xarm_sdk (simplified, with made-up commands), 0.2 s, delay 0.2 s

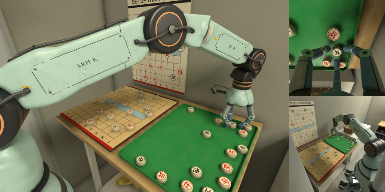R 536 -383 28, 0 1 -100, 79 -61 0, 41, tips 0 -27 147, 25 14 147, -26 15 146. Base. Camera -104 -380 413, 76 49 -43, 52 -85 -4
arm.set_servo_cartesian([536.4, -382.6, 28.2, -179.9, -0.4, 52.3])
arm.set_gripper_position(245)
arm.move_thumb(0.0, -27.4, 146.9)
arm.move_index(24.7, 14.0, 146.8)
arm.move_middle(-25.6, 15.1, 146.5)
base.move(0.0, 0.0, 0.0)

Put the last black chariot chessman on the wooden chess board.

arm.set_servo_cartesian([536.3, -382.6, 20.6, -179.9, -0.4, 52.3])
arm.set_gripper_position(142)
arm.move_thumb(0.0, -17.4, 146.9)
arm.move_index(16.5, 9.5, 146.8)
arm.move_middle(-18.1, 10.7, 147.1)
